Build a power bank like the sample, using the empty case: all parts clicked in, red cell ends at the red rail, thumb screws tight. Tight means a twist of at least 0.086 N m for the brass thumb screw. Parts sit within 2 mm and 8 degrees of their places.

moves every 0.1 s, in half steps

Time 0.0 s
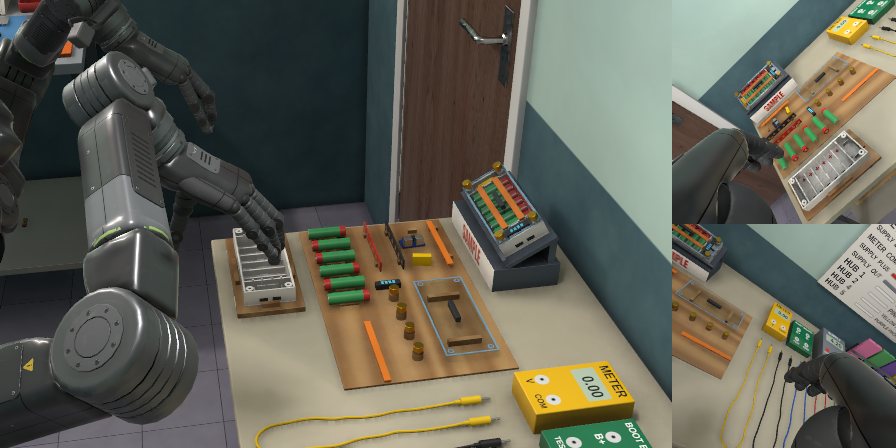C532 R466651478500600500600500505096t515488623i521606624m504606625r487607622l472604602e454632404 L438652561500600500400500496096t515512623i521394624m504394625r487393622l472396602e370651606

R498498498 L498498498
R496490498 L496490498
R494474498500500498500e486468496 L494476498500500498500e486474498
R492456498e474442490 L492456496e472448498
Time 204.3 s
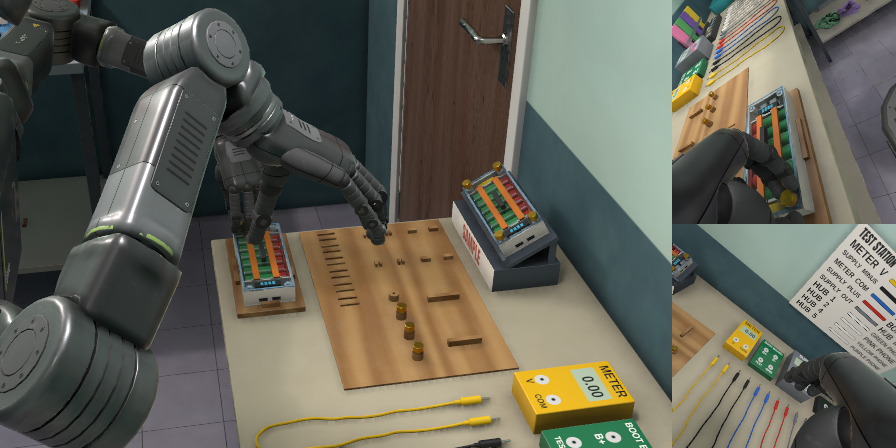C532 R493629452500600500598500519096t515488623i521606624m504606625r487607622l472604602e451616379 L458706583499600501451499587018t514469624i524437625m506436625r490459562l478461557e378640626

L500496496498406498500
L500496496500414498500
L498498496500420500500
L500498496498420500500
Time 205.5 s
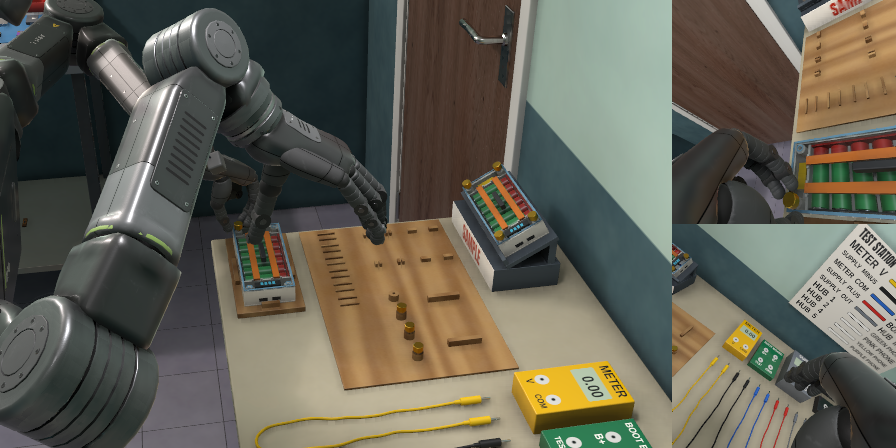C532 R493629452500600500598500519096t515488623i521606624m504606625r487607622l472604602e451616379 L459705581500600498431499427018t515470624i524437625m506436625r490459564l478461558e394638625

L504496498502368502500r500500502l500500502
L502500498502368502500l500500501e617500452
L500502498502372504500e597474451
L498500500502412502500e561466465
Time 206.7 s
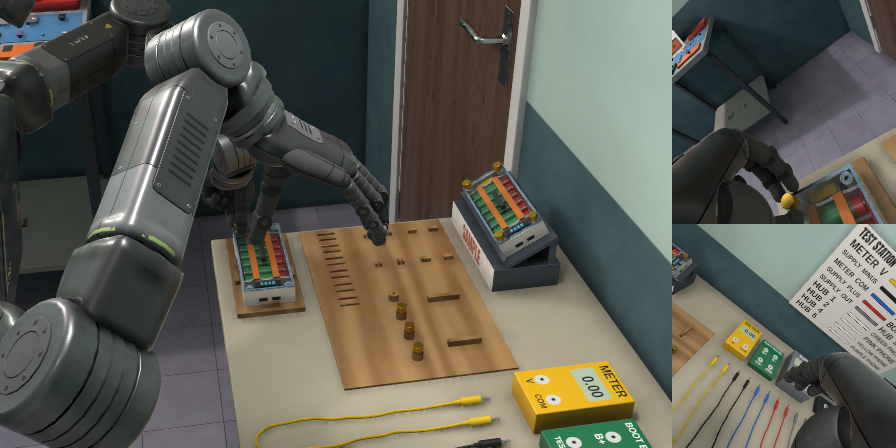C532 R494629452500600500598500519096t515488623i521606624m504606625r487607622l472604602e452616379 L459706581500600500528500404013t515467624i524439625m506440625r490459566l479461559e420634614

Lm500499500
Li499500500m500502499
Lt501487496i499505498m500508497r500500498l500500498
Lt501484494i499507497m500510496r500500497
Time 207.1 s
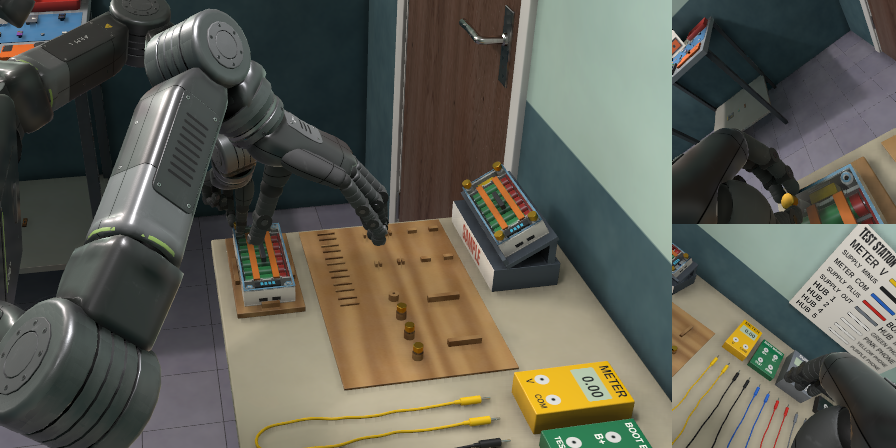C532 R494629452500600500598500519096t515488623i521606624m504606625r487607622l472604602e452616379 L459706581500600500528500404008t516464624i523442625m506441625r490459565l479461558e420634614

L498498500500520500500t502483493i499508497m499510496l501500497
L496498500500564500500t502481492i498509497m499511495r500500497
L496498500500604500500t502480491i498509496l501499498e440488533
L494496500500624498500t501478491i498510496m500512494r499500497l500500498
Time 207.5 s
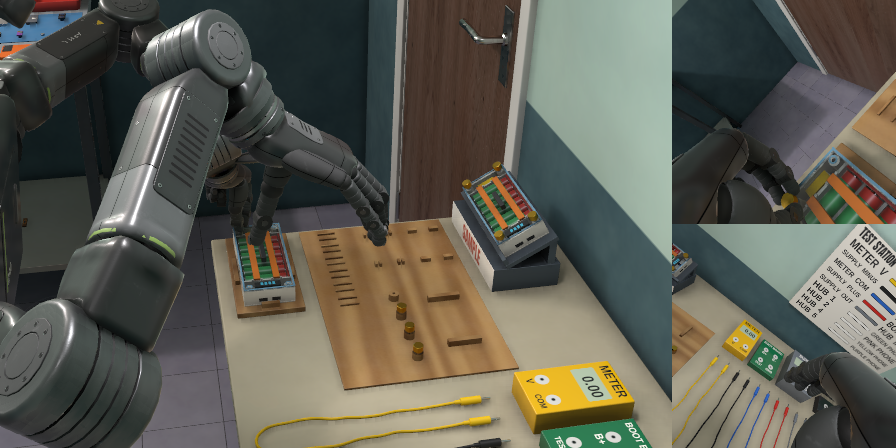C532 R494629452500600500598500519096t515488623i521606624m504606625r487607622l472604602e451616379 L459706581499600499493499400005t518463623i523442624m506443625r491459562l479460556e415633617

L494496500500628498500t500476490i498512496m499513494r499500497l500500498e385496546
L494498500500626500500t500474488i498513495m499514493l500500498
L496498500500622500500r500499497l500499498
L496498502500614498500t499477490i498512495m500512494l500499498
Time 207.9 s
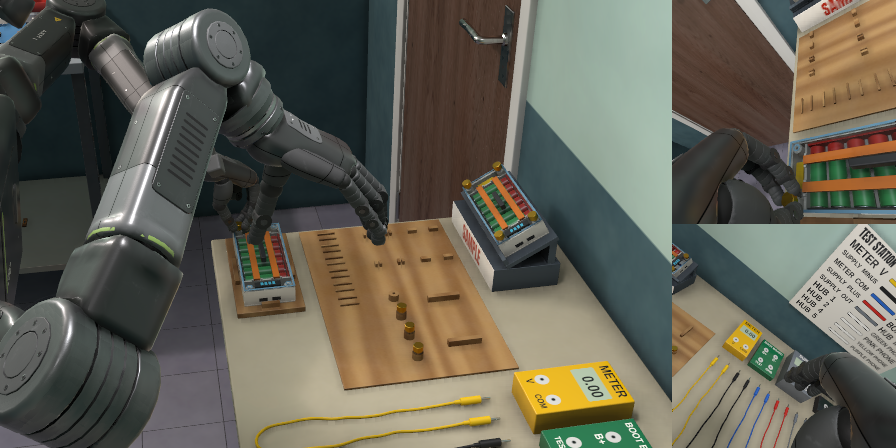C532 R493629452500600500598500519096t515488623i521606624m504606625r487607622l472604602e452616379 L459706581498600500421499439004t518462623i524443625m505443625r490459559l479460553e391635625

L496498502498608498500t498480491i498510496m500511495r500499498
L496496502498598498500t497482493i498509497m500510496r500499499l500499499
L498498502498588498500t497484494i497508497m500509496r500499499l500499499
L498498502498584500500t497487495i498508497m500509496r500499499
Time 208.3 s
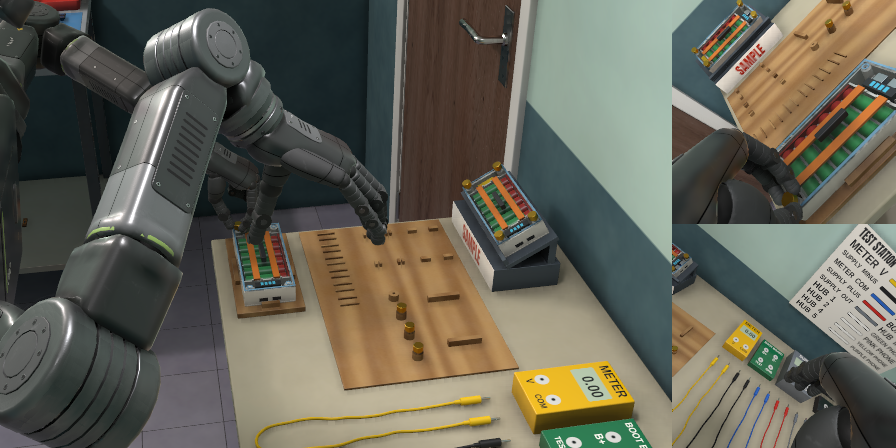C532 R493629452500600500598500519096t515488623i521606624m504606625r487607622l472604602e452616379 L458706582499600500400499501005t517462623i524442625m506443625r490458557l478459551e371641626

L498498502498580500500t497489495i498507497m500508496r500499499
L498498502498578500500t497490496i499507498
L500498502498578498500t497488495i498507497
L500498502498582500500t498482493i498510496m500511495
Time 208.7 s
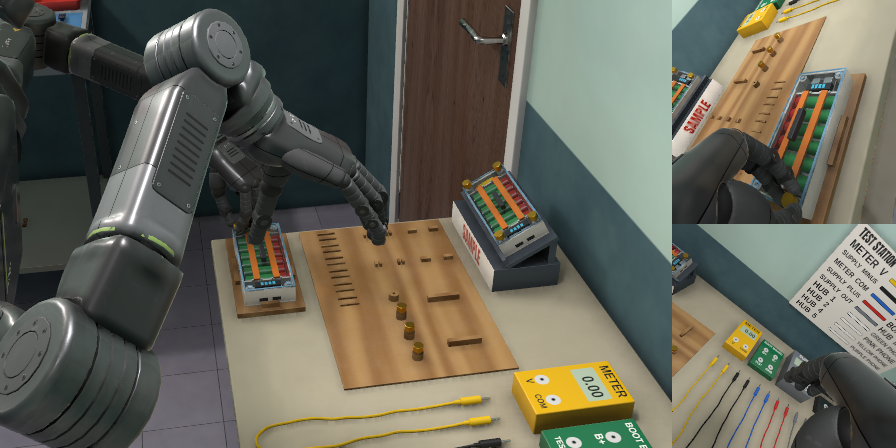C532 R493629452500600500598500519096t515488623i521606624m504606625r487607622l472604602e452616379 L459706582500600501418499558006t516463623i524442625m506442625r490457556l478458551e369642626

L500498502498586500500t499480492i498511496m500512494
L500498502498590500500t499478491i498512496m500513494
L500498502498602500500t499479491
L500498500500616502500t498480492i497511496
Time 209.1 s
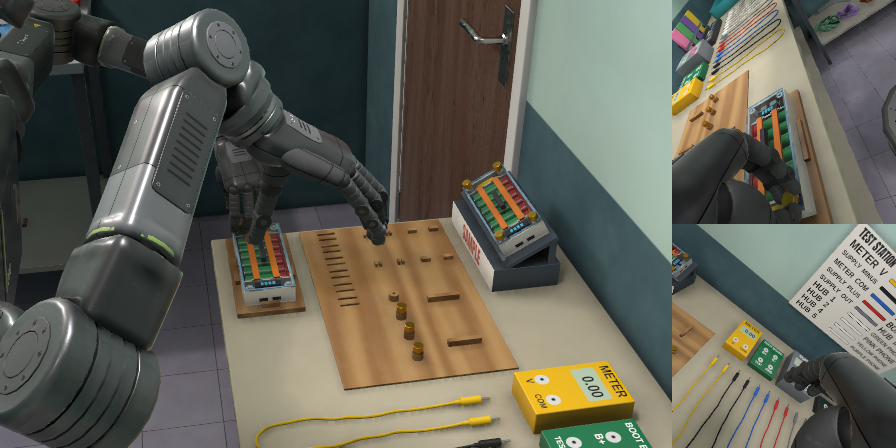C532 R493629452500600500598500519096t515488623i521606624m504606625r487607622l472604602e452616379 L459706582500600500469500595005t516462623i524443625m506442625r490457556l478458551e380639626

L500498500500624502500t498483493i497509496m499511494
L500498500498628502500t498486494i498508497m499510495
L500498500498626502500t498487495i499507497m500509496
L500498498500626500500m500509496
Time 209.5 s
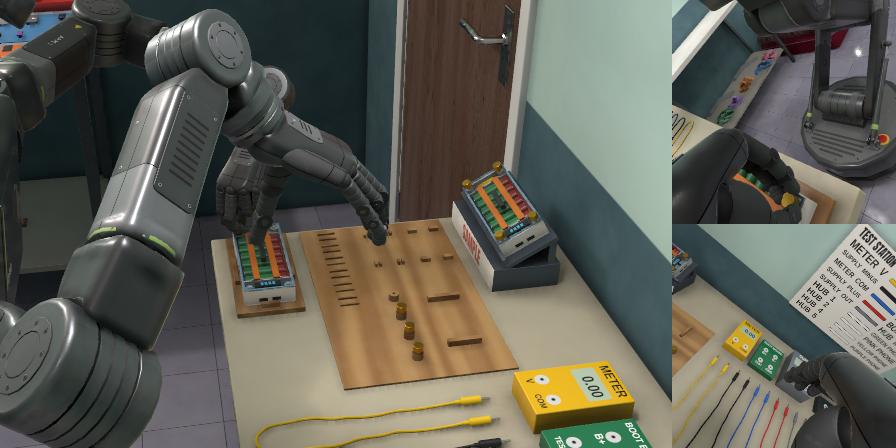C532 R494629452500600500598500519096t515488623i521606624m504606625r487607622l472604602e452616379 L459706582500600500551500586006t515463623i524443625m506442625r490457556l478458551e402638622

L500498498500624500500t498485494i498508497m500510495e595484459
L500498498500620500500t497490497i499505499m500507497
L500496498502584502500t497489496i499505498
Li499506498m500507497
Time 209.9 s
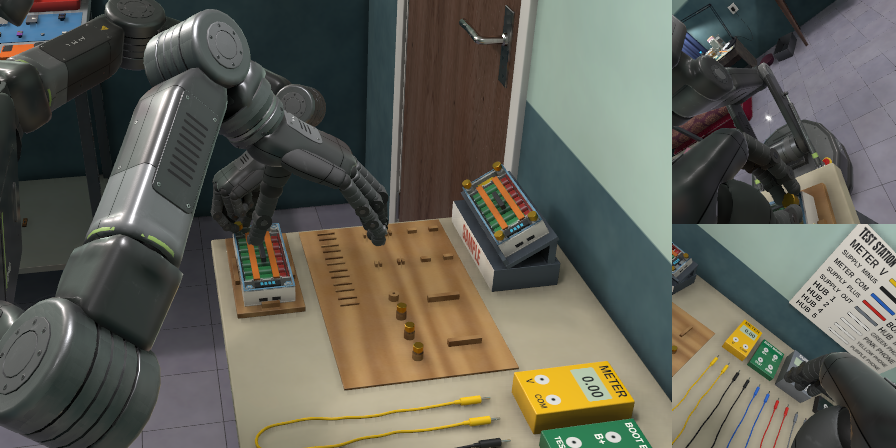C532 R494629452500600500598500519096t515488623i521606624m504606625r487607622l472604602e451616379 L460706582499600500593501536006t516464624i524442625m506443625r490457556l478458551e417636615

L498498500500510500500
Lt497487495i498507498
L498498502500500500500t497485494i498508497m499508496
L498498500500496500500t498492497i499504498m500505498
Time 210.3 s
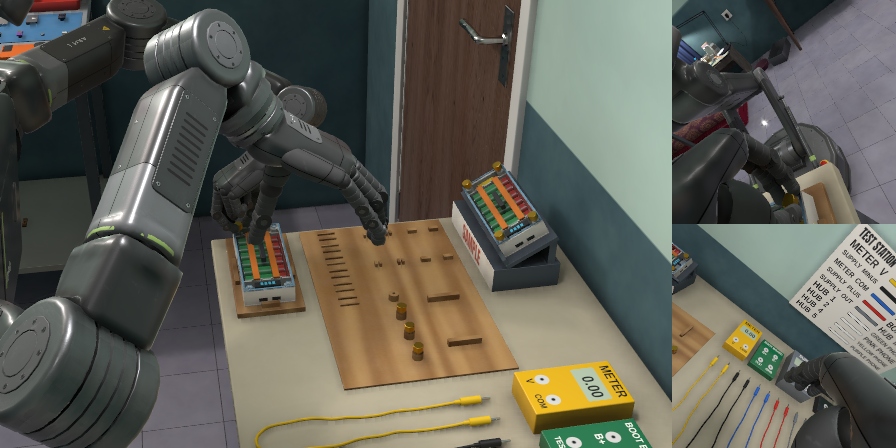C532 R493629452500600500598500519096t515488623i521606624m504606625r487607622l472604602e451616379 L460706582499600500594501534006t516463623i523442625m506443625r490457556l478458551e418636615

L498498500500492500500t500499500i501500500m500501500
L498496500500470500500t500501500i500499500m501499500
L496496502502432500500t500502500i500498500m500498500e464498519
L496496502500398500500t499502500i500498500m500498500
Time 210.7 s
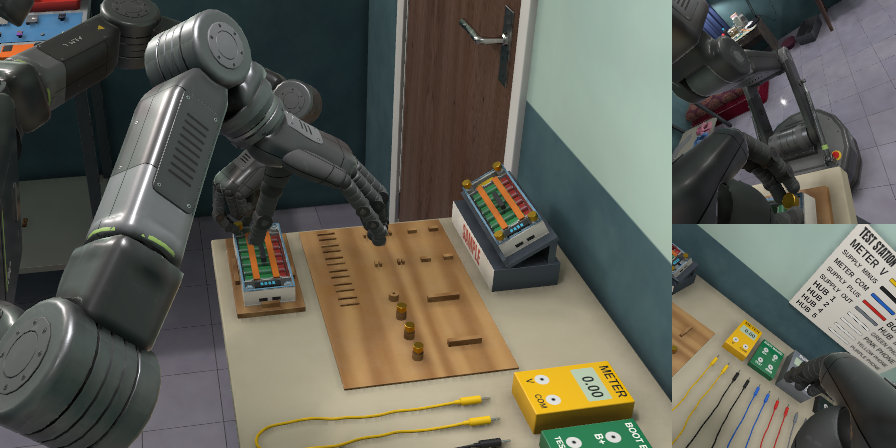C532 R494629452500600500598500519096t515488623i521606624m504606625r487607622l472604602e451616379 L459706582499600500580500560011t516466624i524440625m506441625r490457556l478458551e415636617

L496496502500382498500t500502500i500497500m500497500
L496496502500380498500m500498499e401504537
L496496500500378500500
L496496498500378500500
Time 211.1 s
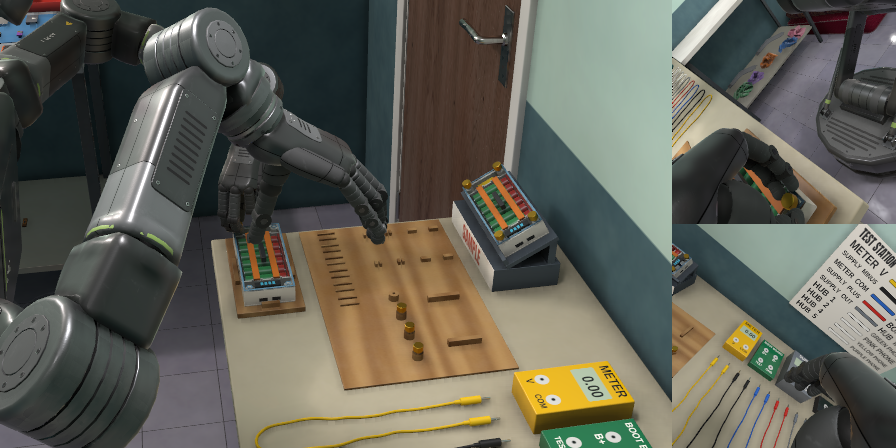C532 R493629452500600500598500519096t515488623i521606624m504606625r487607622l472604602e451616379 L459705583499600501512499599015t516467624i524438625m506438625r490457556l478458551e397637624

L496498498500380498500
L498498498500384498500
L498498498498396498500m500501500
L498498496498406498500
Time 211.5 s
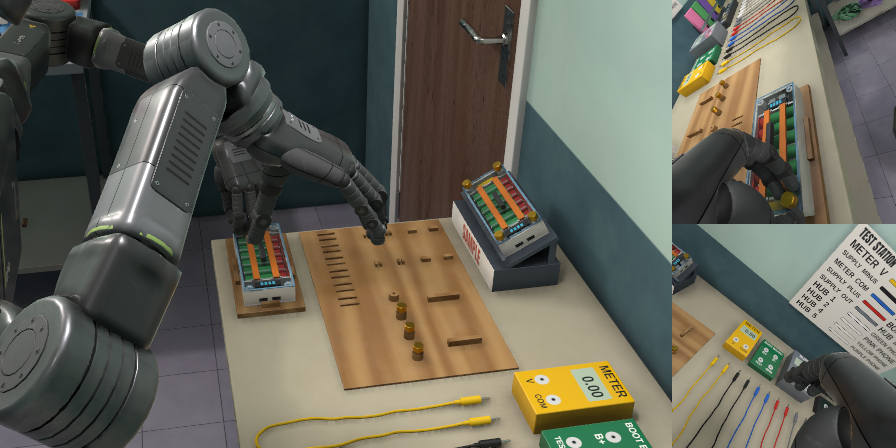C532 R493629452500600500598500519096t515488623i521606624m504606625r487607622l472604602e451616379 L458706582498600500442499581015t516468624i524438625m506438625r490457556l478458551e378640626

L498498496500434498500
hold
L500498498500492498500
Lm500502500
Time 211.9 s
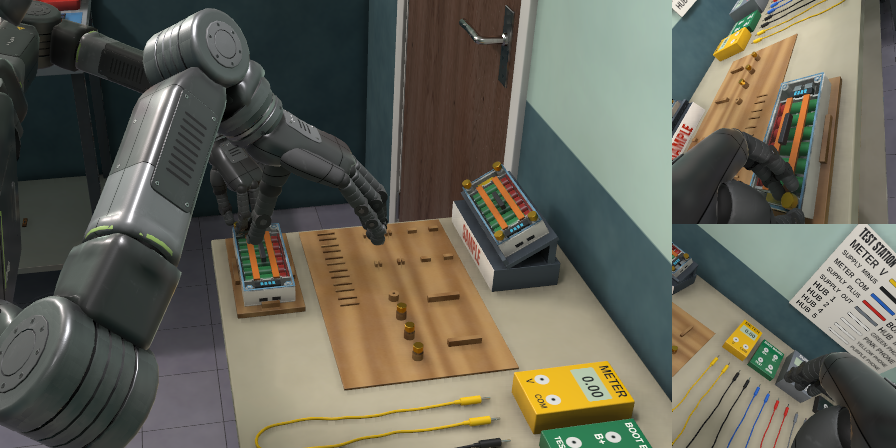C532 R493629452500600500598500519096t515488623i521606624m504606625r487607622l472604602e451616379 L459706582500600500426500567015t516468624i524438625m506438625r490457556l478458551e372641626

Lm500501500
Lt499498500i500503500m500503500r500502510l501503509
Lt499497500i500504500m500505500
Lm500499500
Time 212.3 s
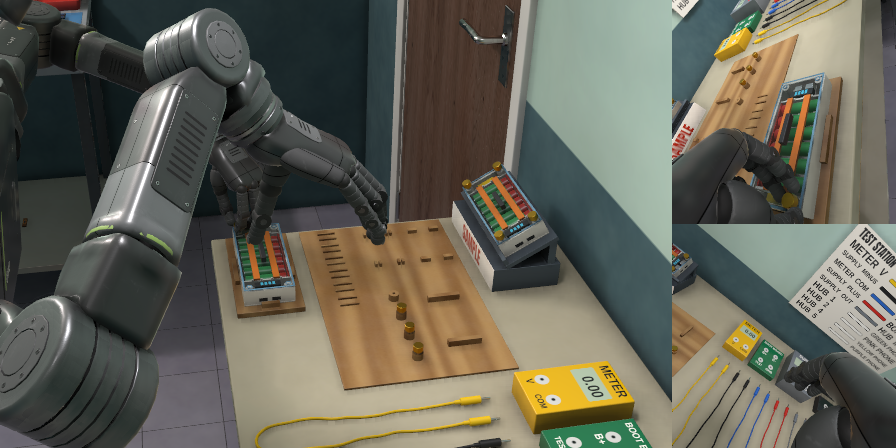C532 R493629452500600500598500519096t515488623i521606624m504606625r487607622l472604602e451616379 L459706582500600500426500567011t516466624i524440625m506440626r490460564l479461558e372641626

Lt499497501i500503501m500499500
Lt501491497i499504498m500507497l500499499
Lt502478490i497511495m499514494r500500497l501500498
L500498500500510500500t503475488i497512494m499515493l501500497
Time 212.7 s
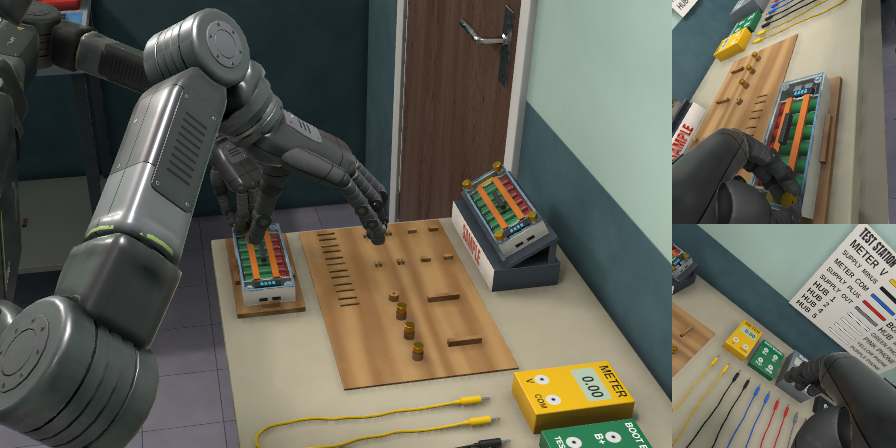C532 R493629452500600500598500519096t515488623i521606624m504606625r487607622l472604602e451616379 L458706582500600500426500567006t515462623i523442624m506441625r490459564l479461558e372641626

L500498500500538500500t502478490i498511496m499513494r500500497l501500497
L500498500500562498500t503477489i498512495m500514493r500500497
L502498500500574498500r500500497l500500498e558484501
L500498500500576500500t500478490m500512494r500500497l500500498
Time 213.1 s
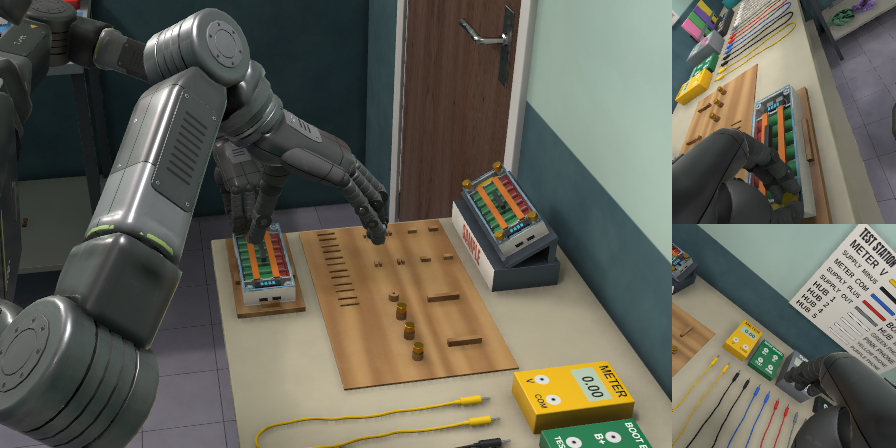C532 R493629452500600500598500519096t515488623i521606624m504606625r487607622l472604602e451616379 L459706582500600500453501588005t519462623i524442625m507442624r490459561l479461555e378640626

L500496500502576500500t498477489i498513495m499512494r500500497l500499498
L498498498500578500500t496480491i498512495m499510495l500499498
L498498500500578500500t495477489i497514494m499510495r500499498l500499498
L498498500500578500500t494474488i497515494m499510495
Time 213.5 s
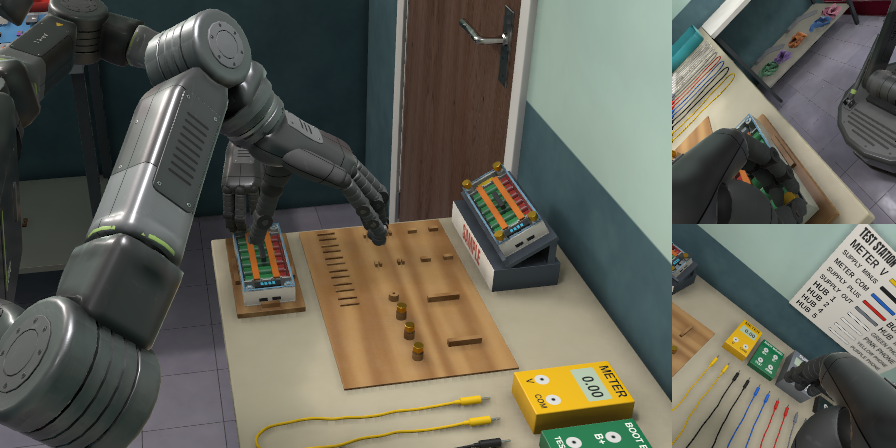C532 R494629452500600500598500519096t515488623i521606624m504606625r487607622l472604602e451616379 L460706582500600499508501600002t523461622i523441625m506446623r490459558l479460552e392638625

L498496500502576500500t493472486i497517493m499510495r499499498l500499499e570492483
L496496500502566500500t491474487r499499499l500499499
L496496500502540500500t489478488i497516493m500506496
Lt487482491i497514495m501505497r500499499l500499499
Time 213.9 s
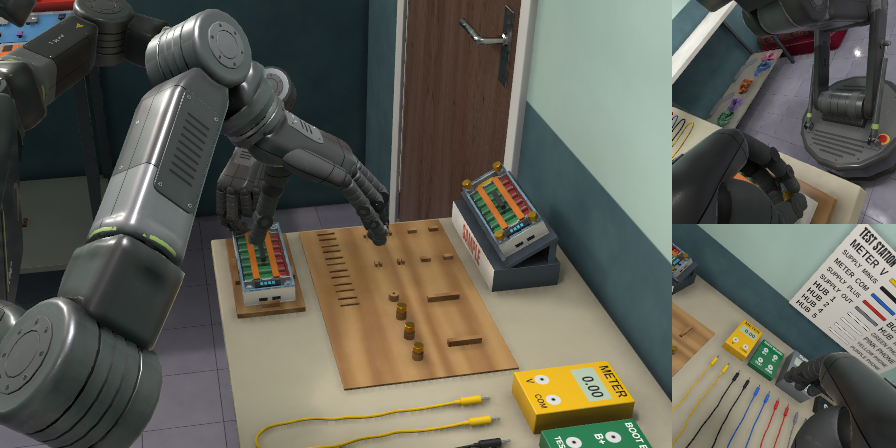C532 R494629452500600500598500519096t515488623i521606624m504606625r487607622l472604602e451616379 L460706582500600499543501591000t525458622i524441625m505449623r490458557l478459551e402637622

Lt485484492i498511496m501503498
Lt484486493i498510497m501502499r500499499
Lt486488495i497511496m500501499
Lt494495498i499505498m500501499
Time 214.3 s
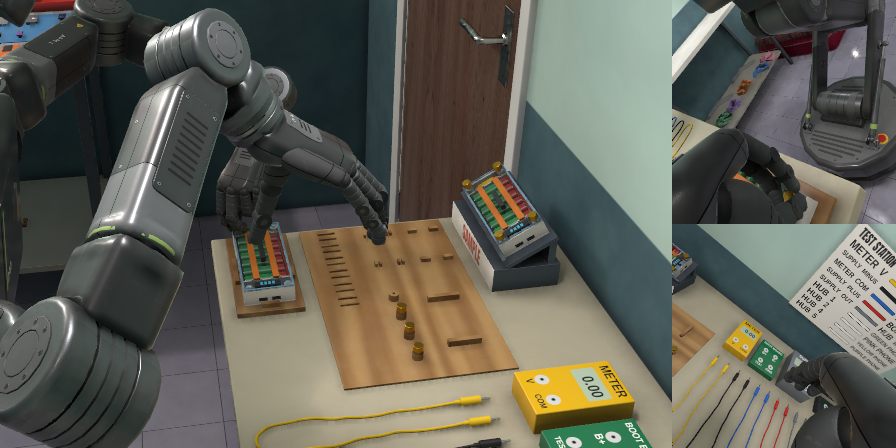C532 R494629452500600500598500519096t515488623i521606624m504606625r487607622l472604602e451616379 L460706582500600499544501590000t524458622i524441625m505448623r490457556l478458551e403637622

Lt501500500i500500499m500500499
Lt500501500i500499500m500499500r500501500
Lt499501500i500498500m500499500
Lt499502500i500498500m500498500
Lt498505500i500496500m500494500r500500501l500500501
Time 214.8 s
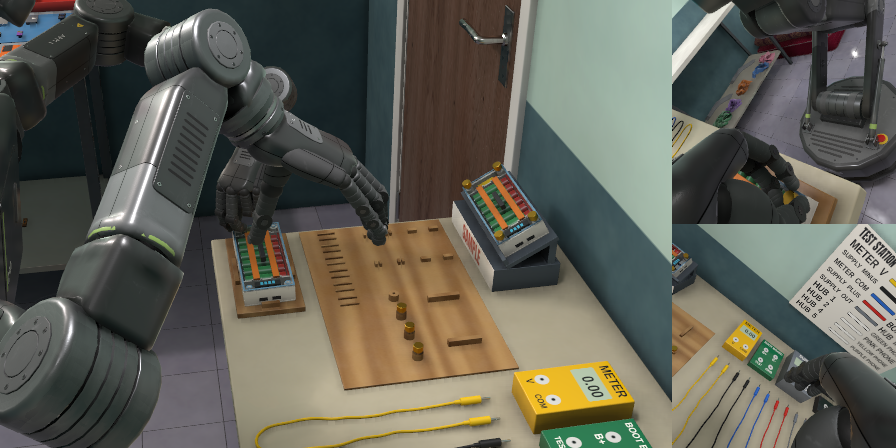C532 R494629452500600500598500519096t515488623i521606624m504606625r487607622l472604602e451616379 L460706582500600499544500590005t526461622i525437625m505446623r490458556l478458551e403637622

Lt493509501i499495500m501489501r500501502l501502503
Lt492509502i499497501m501487502r500501505l501502506
Lt493506502i499500501m502490502l500501503
Lt496503501i500501500m501498501r500499505l501502503
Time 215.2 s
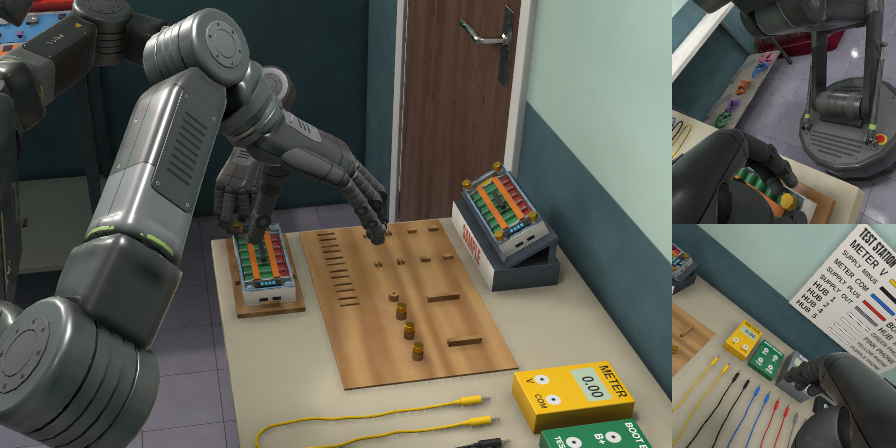C532 R493629452500600500598500519096t515488623i521606624m504606625r487607622l472604602e451616379 L459706582500600500544500590022t518470624i524434626m506433625r490459560l478460555e403637622

L504486496500496500500m500502500r500501505l501501503
L510472490500490500500t499500500l501501503
L534468472500468500500r500500502
L561478451500446500500t499500500r500500501l500500501e518486492
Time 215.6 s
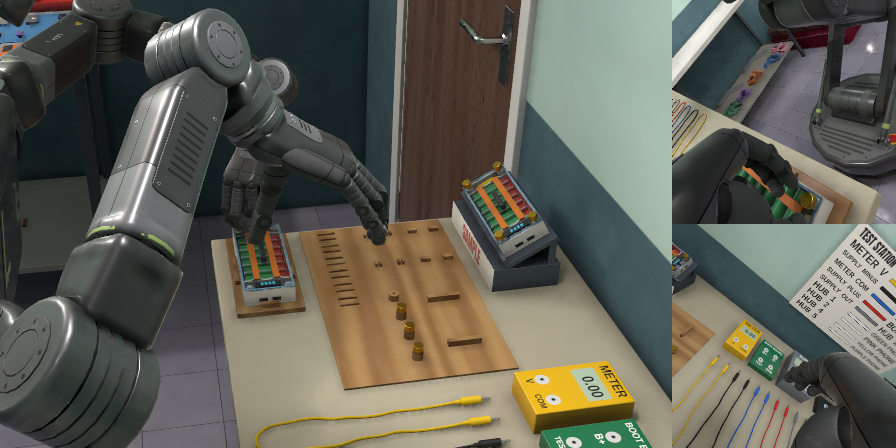C532 R493629452500600500598500519096t515488623i521606624m504606625r487607622l472604602e451616379 L464702579500600500531500595022t516471624i524435625m506434625r490460565l479461559e403636622

L581488435500428500500e528486488
L589494431500422500500e532488486
L589498431500420500500l500500501e534486484
L589496429500420498500
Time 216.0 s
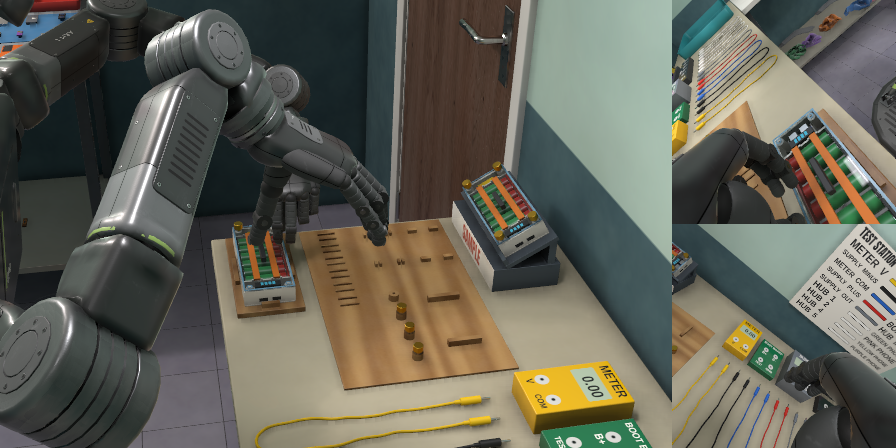C532 R494629452500600500598500519096t515488623i521606624m504606625r487607622l472604602e451616379 L481701566499600500480500598022t515471624i524435625m506434625r490460566l479461559e410634619

L589496429500420498500
L591496429500420498500
L589498429500420498500e571436445
L587498427500422498500e583408417
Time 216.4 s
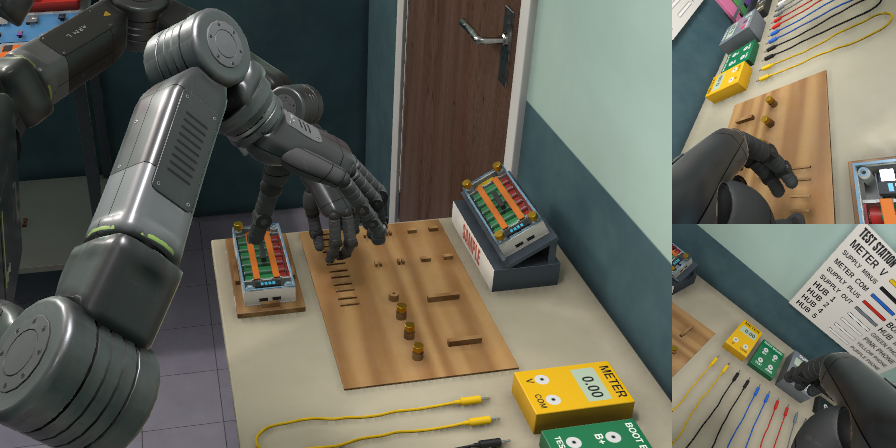C532 R493629452500600500598500519096t515488623i521606624m504606625r487607622l472604602e451616379 L498701553498600500433499575022t515471624i524435625m506434625r490460566l479461560e421627612

L577496437500430496500e581396399
L565496449500442496500e572400387
L555496459500450498500e564416381
L553498463502452498500e556442389
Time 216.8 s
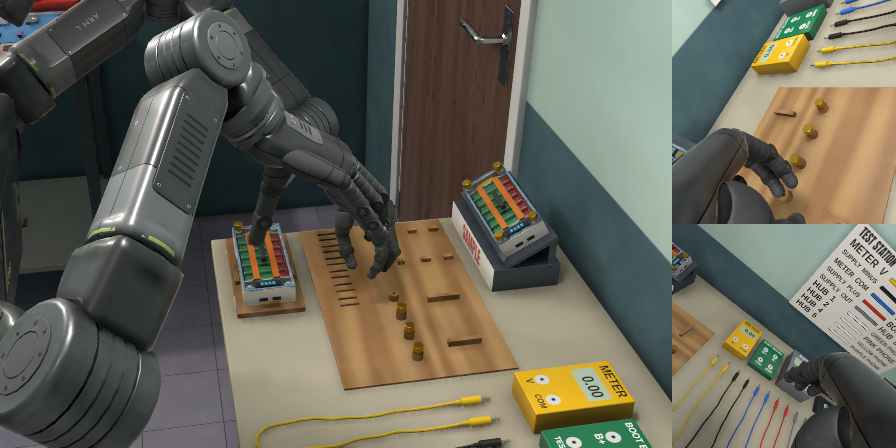C532 R494629452500600500598500519096t515488623i521606624m504606625r487607622l472604602e451616379 L511701542499600499410499544022t515471624i524435625m506434625r490460566l479461560e435609591

L555502461502450498500e549476407
L559506457500448498500e549510427
L553514459500452498500e545536451
L538524471500466498500e534548476
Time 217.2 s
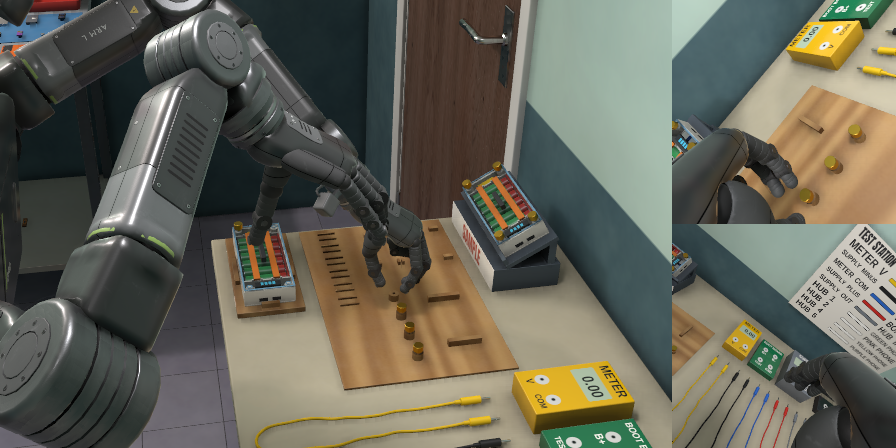C532 R494629452500600500598500519096t515488623i521606624m504606625r487607622l472604602e451616379 L521703534500600500401500514022t515471624i524435625m506434625r490460566l479461560e444608577

L520528486500480498500e524544490
L506518498e512526498
Le506514500
hold
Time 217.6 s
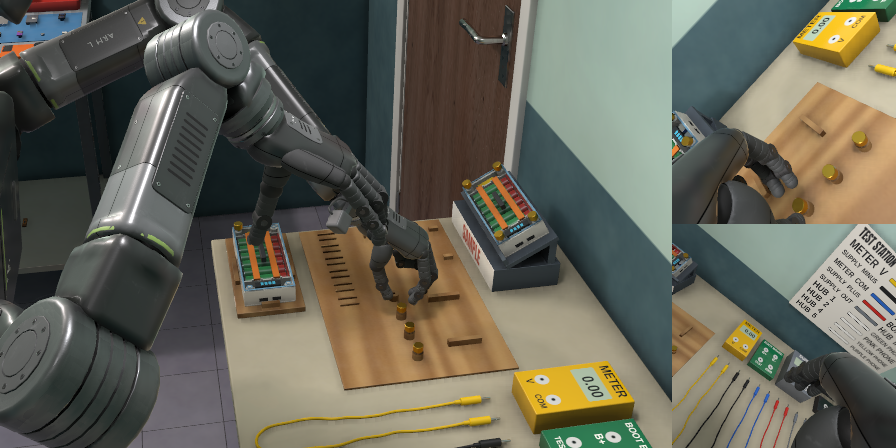C532 R493629452500600500598500519096t515488623i521606624m504606625r487607622l472604602e451615378 L523707533500600500400500508022t515471624i524435625m506434625r490460566l479461560e447614576

L498498500
hold
hold
L498510504
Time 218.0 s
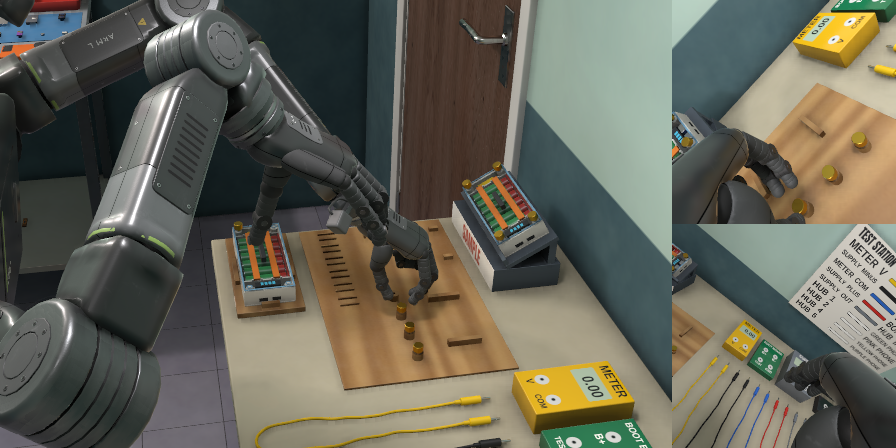C532 R494629452500600500598500519096t515488623i521606624m504606625r487607622l472604602e451616379 L523706533500600500400500508022t515471624i524435625m506434625r490460566l479461560e447614576

L498520506e506522506
L498524506e506530510
L500520502e504532514
L498512502e502524512
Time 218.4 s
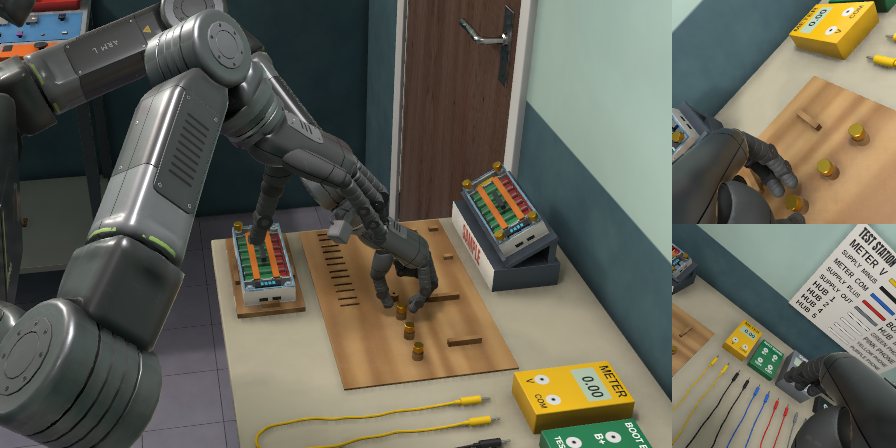C532 R494629452500600500598500519096t515488623i521606624m504606625r487607622l472604602e451616379 L524711534500600500400500508022t515471624i524435625m506434625r490460566l479461560e448619578

L496510502e502522510
Le502512504
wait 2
L498498500
hold
Lt500495500i500505500m500504500
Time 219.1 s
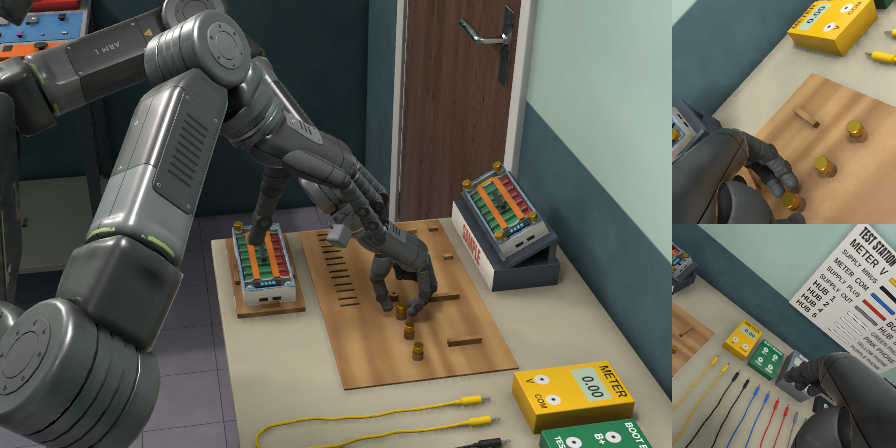C532 R494629452500600500598500519096t515488623i521606624m504606625r487607622l472604602e451616379 L523712534500600500400500508022t515471624i524435625m506434625r490460566l479461560e448621579

hold
Lt500495500i500505500m500505500
Lt500499500i500502500m500502500
Lt501490497i499505498m500504498r500500499l500499499
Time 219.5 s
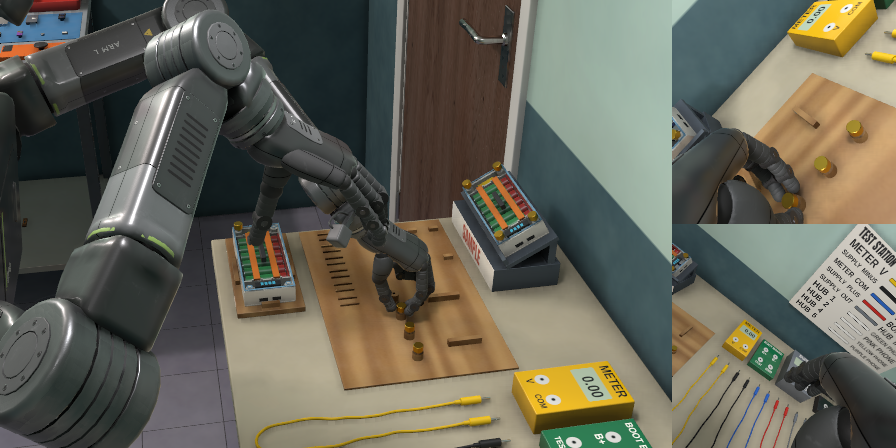C532 R494629452500600500598500519096t515488623i521606624m504606625r487607622l472604602e451616379 L523712534500600500400500508011t515466624i524440625m506440625r490460566l479461560e448621579

Lt500499500i500502500m500502500r500500501
Lt500492498i499504499m500504499r500500499
Lt502481493i498510497m500509496r500500497l501500498e500512508
L498496502t503472487i497514494m499513493
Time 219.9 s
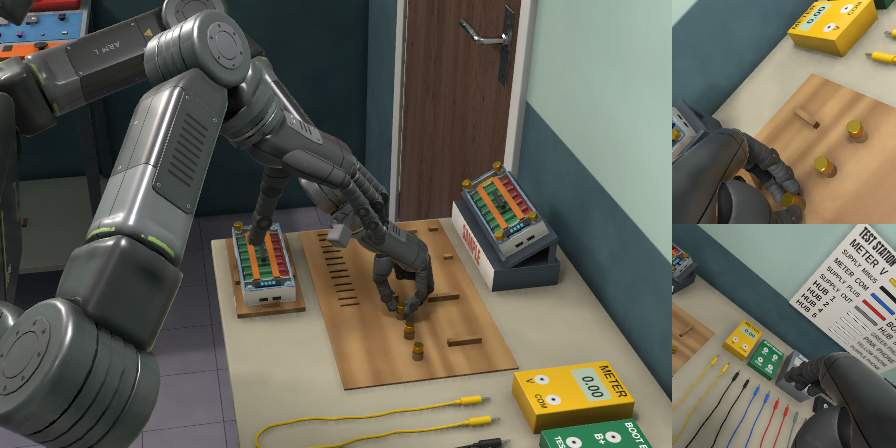C532 R494629452500600500598500519096t515488623i521606624m504606625r487607622l472604602e451616379 L523712534500600500400500508008t515464624i524442625m506441625r490460565l478460559e448622579

L498494502t502479491i498511496m499510495r500500497l501500497e498514512
L498482502t501488496i499507498m500506498r500500497e494510516
L498470502t501490497m500505498l500500498e492510520
L488452504500490502500t501491497i498506498m500505498r500500497l500500498e488502524
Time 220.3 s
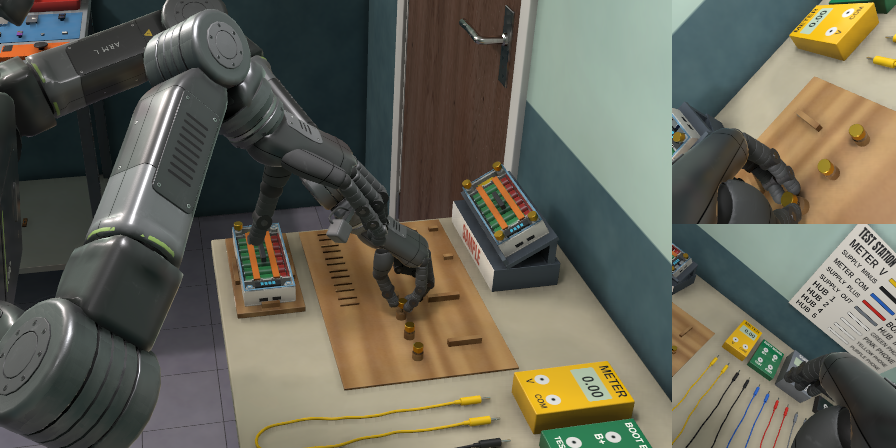C532 R493629452500600500598500519096t515488623i521606624m504606625r487607622l472604602e451616379 L523709534500600500400500508006t515463624i524442625m506441625r490460561l479460555e447624583

L474436506500472502500t501493497i499505498m500504498l500499498e482488526
L456436509500452500500t501494498i499504499m500503499r500499497l500499498
L438456511500434500500l500499498
L428478515500424500500t501489497i499506498m500505498l500499498
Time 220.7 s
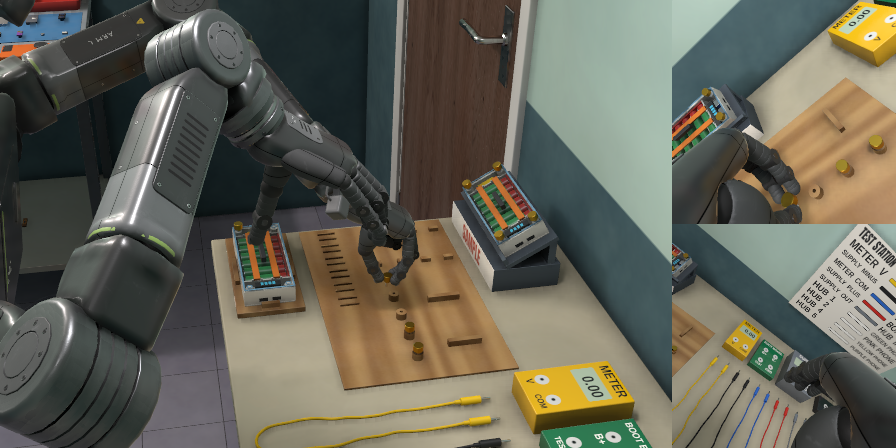C532 R494629452500600500598500519096t515488623i521606624m504606625r487607622l472604602e451616379 L518700535500600500401500486007t515464624i524442625m506441625r490460558l479459553e444620586

L424492515500418500500t501486495i498507497m500506497r499499499e506480480
L424498517500418500500t501488495l500499499e510484476
L424500517500416502500t501488496i499507498m500506498r500499499e514488472
L424498517502416502500t501487496i499508498m500507498r500498499e514494472
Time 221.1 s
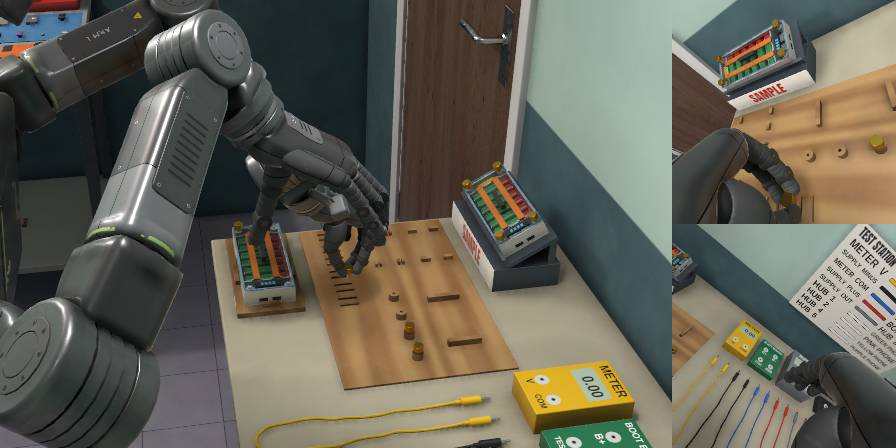C532 R494629452500600500598500519096t515488623i521606624m504606625r487607622l472604602e451616379 L502698538500600499427499432006t515463623i523442625m506442625r490458556l478458551e444617583

L424498515502418502500t502483494i498510496m500509496e514498474
L422502515502418502500t502484494i498509496m500508496e512502480
L422504517500418502500t501488496i499507497m500506497e510500482
L434508515500428502500t501490497i499506498m500504498e508500486
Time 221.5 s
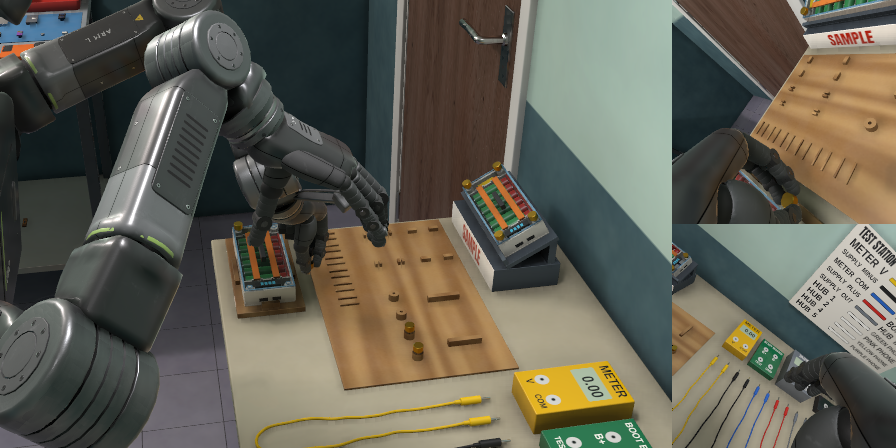C532 R494629452500600500598500519096t515488623i521606624m504606625r487607622l472604602e451616378 L487698541500600499473499404006t515463624i524443625m506442625r490457556l478458551e446616579

L452516511502450500500t501491497i499505498
L472518506502470500500
L486512504t501493498i499504499m500503499
Lt501495499
